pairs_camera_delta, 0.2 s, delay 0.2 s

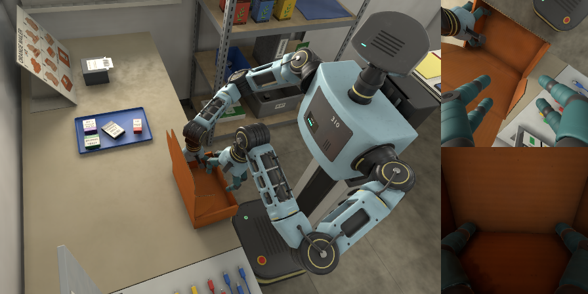R -119 77 1239, -13 59 80, -89 27 -35, 105, tips 20 -59 129, 19 62 128, -19 53 131, -19 -54 131. L 7 89 926, -33 51 79, 74 66 -12, 63, tips 19 40 131, 19 -40 131, -19 -40 131, -19 40 131. Base. Camera 1794, 13 -61 -78

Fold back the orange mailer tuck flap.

R: position x=-2 y=+6 z=+14 rotation rx=+1.5 ry=-0.5 rz=+0.4 grip=-16 thumb thumb_x=-1 thumb_y=+5 thumb_z=+2 index index_x=+0 index_y=-7 index_z=+3 ring ring_x=+0 ring_y=+1 ring_z=+0 | L: position x=-32 y=-28 z=-15 rotation rx=-14.7 ry=+1.6 rz=+12.6 grip=+1 thumb thumb_x=+0 thumb_y=+1 thumb_z=+0 index index_x=+0 index_y=+0 index_z=+0 middle middle_x=+0 middle_y=+0 middle_z=+0 ring ring_x=+0 ring_y=+0 ring_z=+0 | base forward=+0 left=+0 turn_left=+0.0
